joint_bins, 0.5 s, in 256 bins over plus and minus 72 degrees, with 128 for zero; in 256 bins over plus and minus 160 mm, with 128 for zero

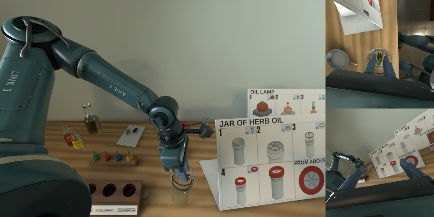R joints -10 44 61 111 -52 88 -19, 326 -410 309, 60 80 -7, 72 -57 -39, 110. L joints -45 140 48 133 -69 44 -3, 334 101 152, 6 -31 -95, -98 -22 1, 21. Torso joints 347. Base. Head 30 30. Camera 108 45 500, 75 43 -50, 50 -87 0

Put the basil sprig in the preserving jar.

128 128 128 128 128 128 128 255 127 128 128 128 128 128 128 81 128 128 128 128 128 128
